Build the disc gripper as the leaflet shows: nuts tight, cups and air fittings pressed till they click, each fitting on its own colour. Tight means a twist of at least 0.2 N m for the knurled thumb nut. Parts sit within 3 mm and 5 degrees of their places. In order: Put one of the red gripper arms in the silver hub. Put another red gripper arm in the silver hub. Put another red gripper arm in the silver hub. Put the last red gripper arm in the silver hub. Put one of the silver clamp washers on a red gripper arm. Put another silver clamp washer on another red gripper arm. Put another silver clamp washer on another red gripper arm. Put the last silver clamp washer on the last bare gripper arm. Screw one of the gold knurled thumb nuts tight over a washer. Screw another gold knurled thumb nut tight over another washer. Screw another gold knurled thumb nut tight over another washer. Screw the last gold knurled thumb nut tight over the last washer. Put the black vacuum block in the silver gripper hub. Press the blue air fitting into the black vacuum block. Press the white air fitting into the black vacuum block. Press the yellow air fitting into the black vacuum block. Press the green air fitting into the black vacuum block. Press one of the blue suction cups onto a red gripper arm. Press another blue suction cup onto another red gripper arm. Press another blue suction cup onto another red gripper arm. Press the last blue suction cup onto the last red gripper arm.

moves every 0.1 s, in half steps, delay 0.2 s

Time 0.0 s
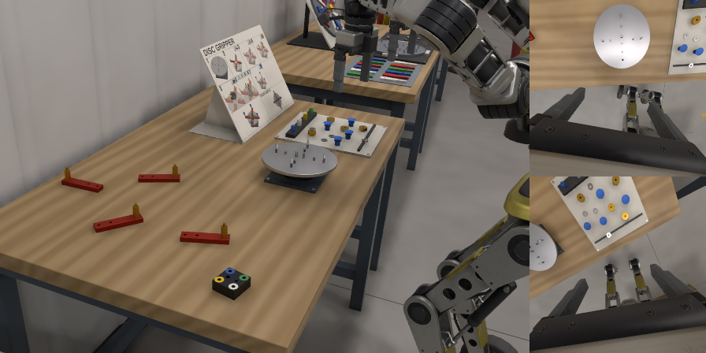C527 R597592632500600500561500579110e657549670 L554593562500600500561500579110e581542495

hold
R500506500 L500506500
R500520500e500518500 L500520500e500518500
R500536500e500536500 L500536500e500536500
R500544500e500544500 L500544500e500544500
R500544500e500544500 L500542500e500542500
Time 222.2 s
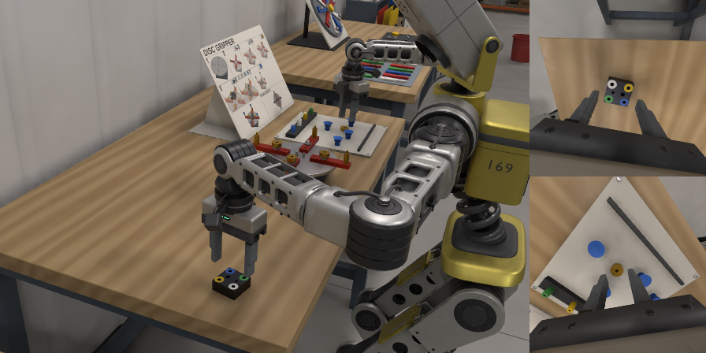C527 R569650658500600500560500420036e640593647 L494650457500600500416500554065e545595406

R496532500500504500500
R497538501500504500500
R499534502500502500500
R500524500500500500497
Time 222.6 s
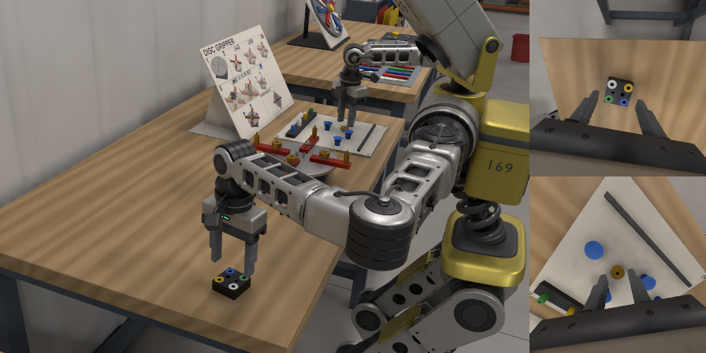C527 R568655658500600500558500418036e639593648 L494650457500600500416500554065e545595406

hold
R500502500500500500467
R500500500
hold
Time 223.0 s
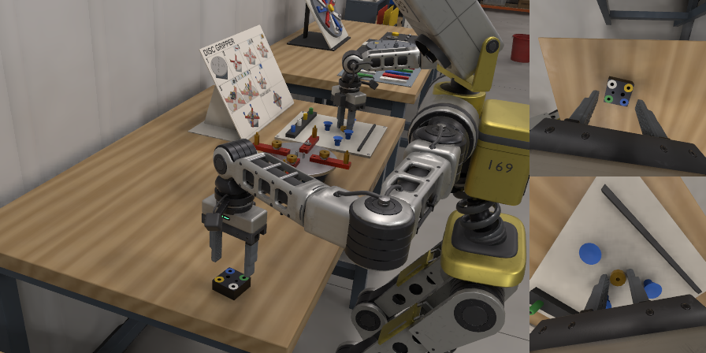C527 R568659658500600500557500418026e638593648 L494650457500600500416500554065e545595406

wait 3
R500486500
R499470497500496500500
R493454487500484500500
R488446476500472500500
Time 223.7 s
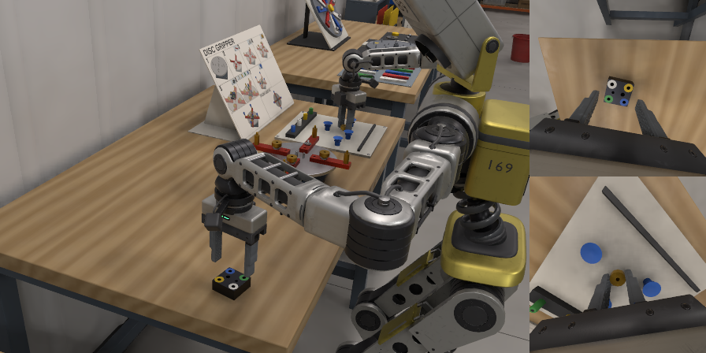C527 R568657658500600500557500418026e639593648 L494650457500600500416500554065e545595406

R479452461500454500500
R474464449500438500500
R471472443500428500500
R469474442498426499500
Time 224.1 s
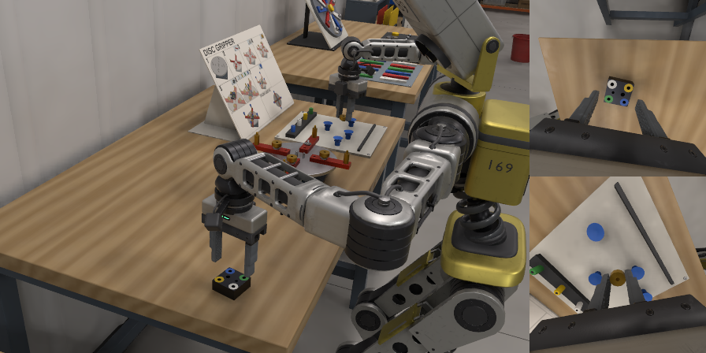C527 R565647652500600500577500436026e638592648 L494650457500600500416500554065e545595406

R468474439498426499500
R468476439500426500500e459472502
R470476440500428500500
R469474442500428500500
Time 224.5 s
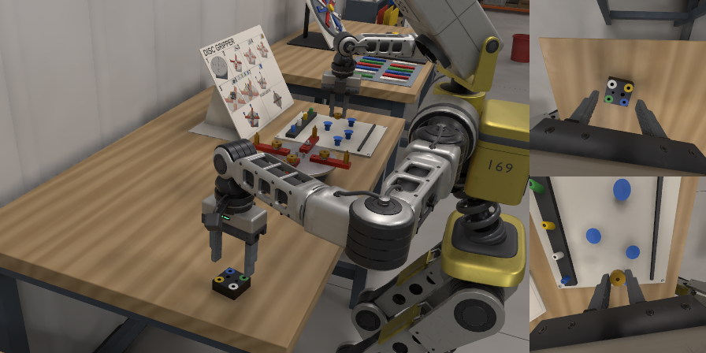C527 R558641639500600500599500487026e630588649 L494650457500600500416500554065e545595406

R470474440498426499500
R470474440498426499500
R470476440499426502500e453472492
R468478439499426502500
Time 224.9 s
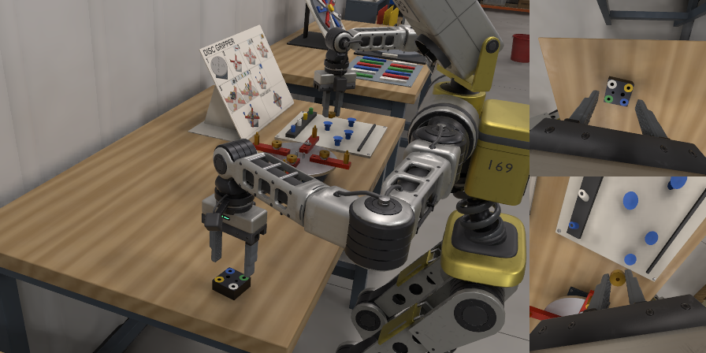C527 R552636626501600500591499541026e621582649 L494650457500600500416500554065e545595406

R470484440500426500500
R469490442500426500500
R468494439498426499500
R468498439498428499500e443482480
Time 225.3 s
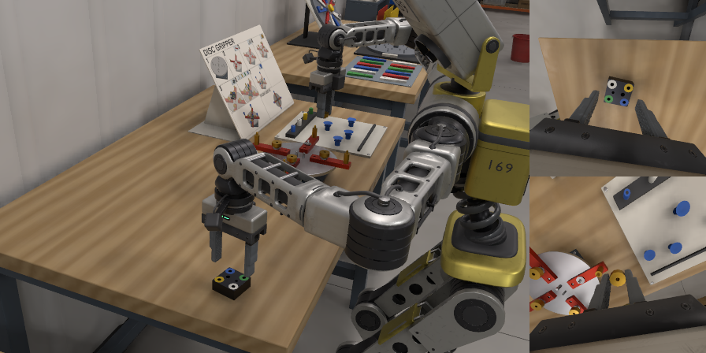C527 R545632613500600501555499584026e610577647 L494650457500600500416500554065e545595406

R469500442499428502500
R471502445499430502500
R475516452500440500500
R480530463500454500500
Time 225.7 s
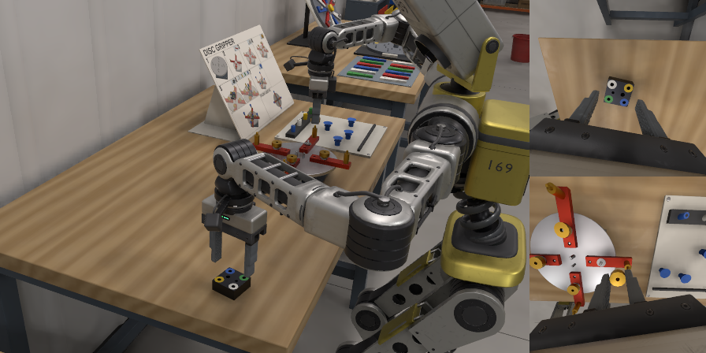C527 R538631600500600500503500600026e598574643 L494650457500600500416500554065e545595406

R488532479499472502500
R496530491
R499518497500498500500
hold
